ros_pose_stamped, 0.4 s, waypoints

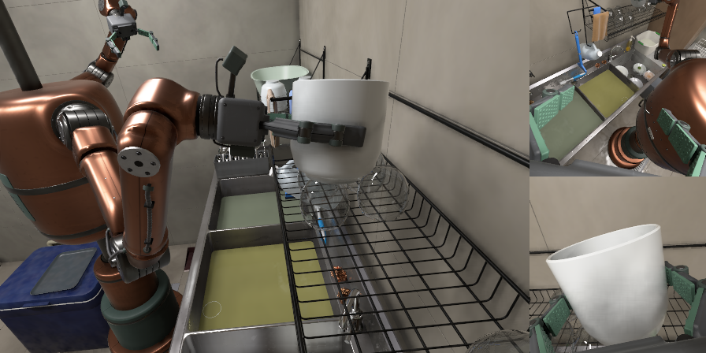R 195 -894 900, 70 -68 -21, -65 -73 21, 131. L 366 71 1001, -10 -77 -63, -98 17 -5, 138. Camera -169 -1090 1051, 61 63 -48, 67 -73 -9
right_pose: {position: {x: 0.1954, y: -0.8943, z: 0.8998}, orientation: {x: 0.748, y: -0.214, z: 0.553, w: 0.299}}
right_gripper: {position: 0.1314}
left_pose: {position: {x: 0.3661, y: 0.0713, z: 1.0010}, orientation: {x: 0.574, y: -0.696, z: 0.294, w: 0.314}}
left_gripper: {position: 0.1380}

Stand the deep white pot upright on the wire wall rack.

right_pose: {position: {x: 0.1285, y: -0.9441, z: 0.8510}, orientation: {x: 0.657, y: -0.347, z: 0.581, w: 0.331}}
right_gripper: {position: 0.1220}
left_pose: {position: {x: 0.3661, y: 0.0723, z: 1.0010}, orientation: {x: 0.574, y: -0.696, z: 0.295, w: 0.314}}
